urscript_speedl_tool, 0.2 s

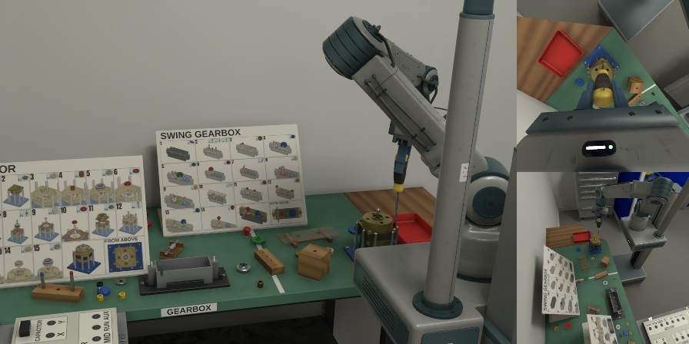R 369 575 1549, -9 100 3, -44 -1 -90, 31. Base. Camera 846, 1 36 93, 100 -2 0

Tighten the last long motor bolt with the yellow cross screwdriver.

speedl(in_tool([-0.004, -0.003, 0.001, -0.23, 0.04, -2.13]), a=5)
rq_move(204)
set_base([0.000, 0.000, 0.00])
